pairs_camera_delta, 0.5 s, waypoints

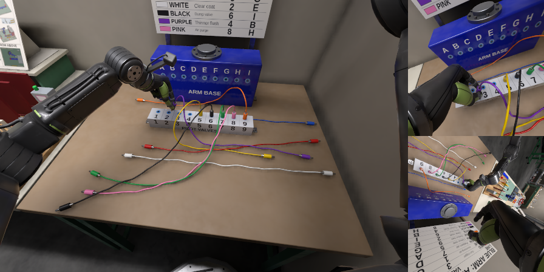R 74 -393 383, -10 -21 97, -68 72 9, 15, tips 15 26 124, 15 68 125, 6 44 74, -10 40 66, -21 39 60. L -107 -108 627, 32 68 67, -1 70 -71, 1, tips 15 -35 124, 16 -58 126, 7 -45 62, -10 -43 56, -22 -42 50. Base. Head -8 49. Camera 504, 0 -66 -75

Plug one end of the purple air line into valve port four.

R: position x=+0 y=+0 z=+0 grip=-1 thumb thumb_x=+0 thumb_y=+0 thumb_z=+0 index index_x=+0 index_y=-1 index_z=+0 middle middle_x=+0 middle_y=+0 middle_z=+0 ring ring_x=+0 ring_y=+0 ring_z=+0 little little_x=+0 little_y=+0 little_z=+0 | L: position x=+42 y=-15 z=+5 rotation rx=+2.0 ry=+18.9 rz=-10.4 grip=-1 thumb thumb_x=+2 thumb_y=-17 thumb_z=-6 index index_x=+3 index_y=+18 index_z=-7 middle middle_x=+0 middle_y=+1 middle_z=+0 ring ring_x=+0 ring_y=+0 ring_z=+0 little little_x=+0 little_y=+0 little_z=+0 | base forward=+0 left=+0 turn_left=+0.0
